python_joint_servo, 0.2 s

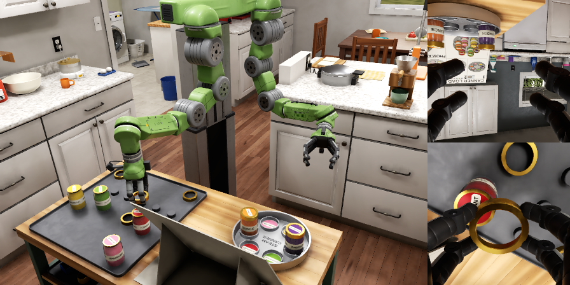R joints 82 -17 78 46 127 138 -91, 137 -608 137, -1 2 -100, -72 69 2, 39, tips 19 -27 146, 18 28 146, -18 29 146, -18 -28 146. L joints -7 -17 32 84 84 -77 -137, 514 -58 159, 39 -85 -35, 91 41 0, 68, tips 19 42 147, 18 -42 147, -18 -41 147, -18 42 147. Torso joints 820. Base. Camera 1075 -1181 883, -62 63 -46, 73 68 -5
right.servo_j([1.432, -0.300, 1.368, 0.796, 2.222, 2.407, -1.580])
right.gripper.move(0.039)
right.move_thumb(0.019, -0.027, 0.146)
right.move_index(0.018, 0.028, 0.146)
right.move_middle(-0.018, 0.029, 0.146)
right.move_ring(-0.018, -0.028, 0.146)
left.servo_j([-0.119, -0.291, 0.559, 1.465, 1.466, -1.336, -2.398])
left.gripper.move(0.068)
left.move_thumb(0.019, 0.042, 0.147)
left.move_index(0.018, -0.042, 0.147)
left.move_middle(-0.018, -0.041, 0.147)
left.move_ring(-0.018, 0.042, 0.147)
torso.move(0.820)
base.move(0.000, 0.000, 0.000)

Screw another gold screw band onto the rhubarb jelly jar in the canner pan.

right.servo_j([1.402, -0.011, 1.205, 0.627, 2.301, 2.294, -1.716])
right.gripper.move(0.024)
right.move_thumb(0.018, 0.002, 0.133)
right.move_index(0.018, -0.014, 0.125)
right.move_middle(-0.018, -0.013, 0.126)
right.move_ring(-0.018, 0.013, 0.125)
left.servo_j([-0.119, -0.290, 0.559, 1.464, 1.465, -1.335, -2.399])
left.move_middle(-0.018, -0.042, 0.147)
left.move_ring(-0.018, 0.043, 0.147)
